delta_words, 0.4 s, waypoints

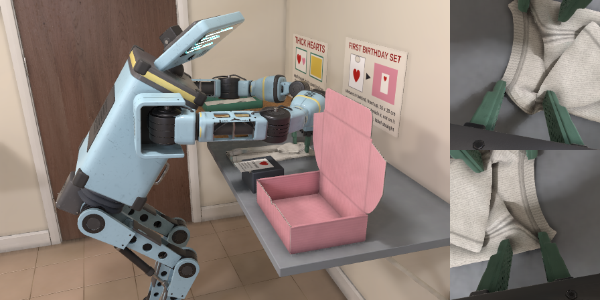R 315 643 1575, -8 98 16, 97 4 24, 33. L 290 645 1674, 2 97 -26, -97 -4 -24, 46. Base. Camera 672, -1 37 93, 100 4 0

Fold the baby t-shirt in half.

R left 1 down 11 tipaway 0 open 1 L down 9 tipaway 0 close 3 B500500500
